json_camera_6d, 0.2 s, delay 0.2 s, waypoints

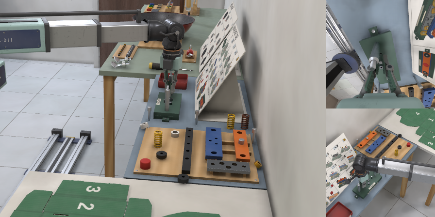R 26 -75 1765, -4 92 40, 94 17 -30, 8. Camera 1487, 4 -92 -39
{"arm": {"position": [0.026, -0.075, 1.765], "rotation": [0.342, -0.361, 0.868, 0.939, 0.169, -0.300], "gripper": 0.008}}

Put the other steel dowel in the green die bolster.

{"arm": {"position": [0.026, -0.070, 1.767], "rotation": [0.342, -0.361, 0.868, 0.939, 0.168, -0.300], "gripper": 0.000}}
